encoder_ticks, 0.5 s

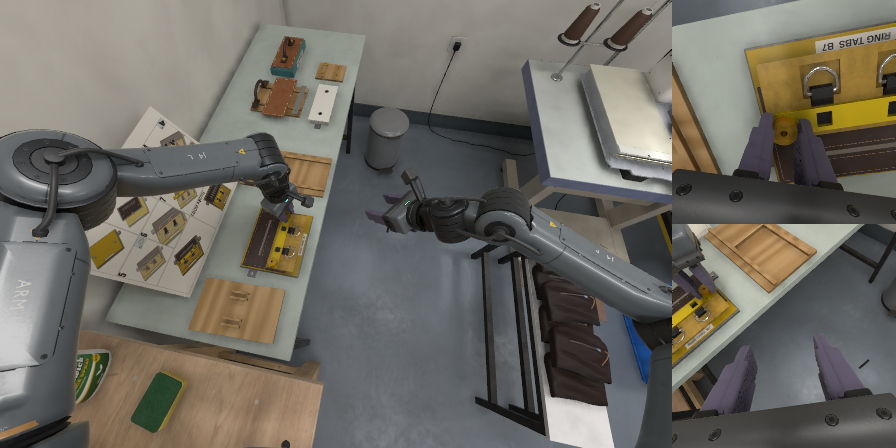R joints 60 52 -71 116 -44 -24 -93, 528 -99 982, 49 51 -71, 72 -70 0, 58. L joints 97 18 -130 78 -53 14 -147, 555 166 863, 0 0 -100, -87 49 0, 23. Torso joints 441. Base. Camera 219 2 1551, 41 2 -91, 4 -100 0
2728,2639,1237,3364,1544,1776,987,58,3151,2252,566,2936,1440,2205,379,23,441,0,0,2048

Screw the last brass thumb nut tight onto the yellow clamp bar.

2727,2639,1236,3364,1544,1776,987,58,3179,2231,511,2950,1489,2228,150,38,441,0,0,2048
